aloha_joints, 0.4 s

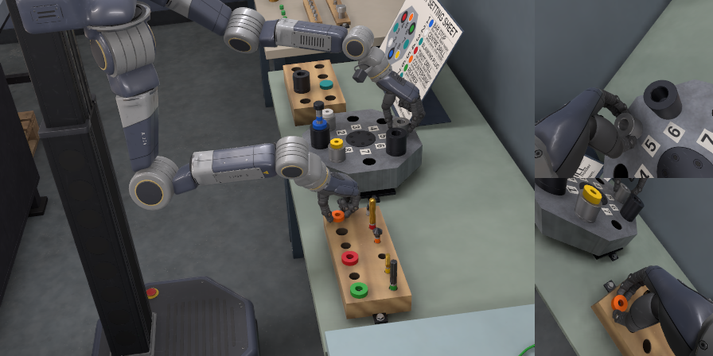R joints 59 11 -47 90 31 -69 -40, 476 -252 839, 0 0 -100, 90 43 0, 24, tips 16 28 125, 24 67 125, 7 66 125, -10 40 66, -21 39 60. L joints -3 56 -40 36 34 -48 0, 685 9 888, -1 -3 -100, -91 42 0, 33, tips 16 -21 124, 24 -70 126, 7 -68 125, -10 -43 55, -22 -42 51. Torso joints 662. Base. Camera 302 -1462 1820, 2 81 -58, 99 -8 -9
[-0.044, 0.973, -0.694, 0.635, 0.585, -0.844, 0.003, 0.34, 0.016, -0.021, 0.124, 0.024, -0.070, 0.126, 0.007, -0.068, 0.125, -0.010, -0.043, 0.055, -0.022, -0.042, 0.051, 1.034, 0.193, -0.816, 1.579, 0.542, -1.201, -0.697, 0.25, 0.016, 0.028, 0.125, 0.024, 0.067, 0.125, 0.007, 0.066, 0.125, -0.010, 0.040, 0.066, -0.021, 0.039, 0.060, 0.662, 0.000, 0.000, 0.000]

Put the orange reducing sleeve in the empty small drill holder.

[-0.047, 0.972, -0.694, 0.627, 0.586, -0.840, 0.001, 0.19, 0.017, -0.042, 0.119, 0.022, -0.058, 0.123, 0.006, -0.059, 0.122, -0.010, -0.044, 0.055, -0.021, -0.042, 0.051, 1.036, 0.192, -0.814, 1.584, 0.544, -1.204, -0.700, 0.06, 0.020, 0.067, 0.107, 0.021, 0.047, 0.118, 0.005, 0.045, 0.116, -0.010, 0.040, 0.061, -0.020, 0.039, 0.056, 0.662, 0.000, 0.000, 0.000]
